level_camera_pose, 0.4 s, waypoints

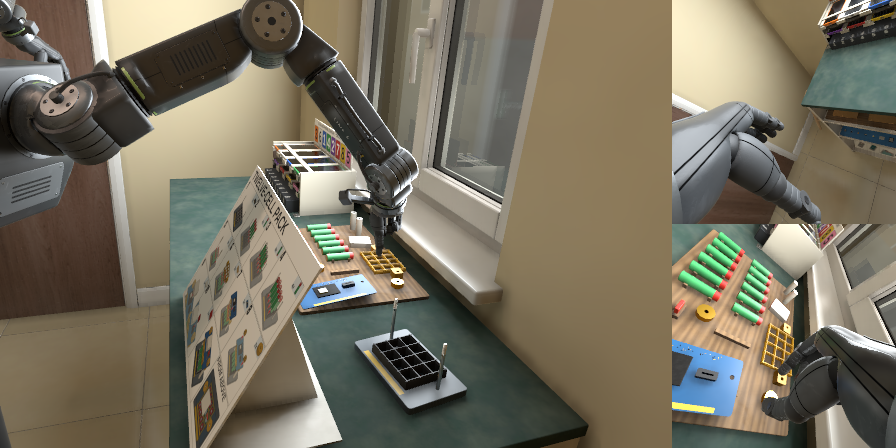R 108 383 841, 7 100 -1, 4 1 100, 17, tips 13 18 105, 13 59 105, 5 36 62, -8 34 56, -18 32 50. L -676 152 1160, 0 100 0, -28 0 -96, 81, tips 13 10 103, 18 -89 104, 3 -90 105, -11 -90 102, -24 -88 86. Base. Camera 500, 2 38 93, 100 -6 0
R527596460507600499504501600017t500500500i500500500m500500500r500500500l500500500 L331538540500600500472500404081t500500500i500500500m500500500r500500500l500500500 B500500500

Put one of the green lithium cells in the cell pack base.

R522606485501600500474500597006t501509499i501491499m500500498r500500498l500501498 B500500501
